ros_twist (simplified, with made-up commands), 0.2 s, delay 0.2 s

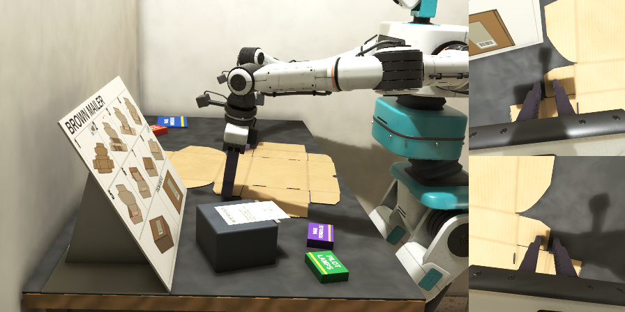R 506 -100 865, 1 12 -99, -15 -98 -12, 28. L 575 271 870, 10 -13 -99, -12 -99 12, 28. Camera 624 1323 1282, -6 -95 -30, -100 4 4

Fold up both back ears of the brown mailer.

right_twist: {linear: {x: 0.000, y: 0.002, z: 0.000}, angular: {x: 0.00, y: 0.00, z: 0.00}}
right_gripper: {position: 0.028}
left_twist: {linear: {x: -0.001, y: 0.002, z: 0.000}, angular: {x: 0.00, y: 0.00, z: 0.00}}
left_gripper: {position: 0.028}
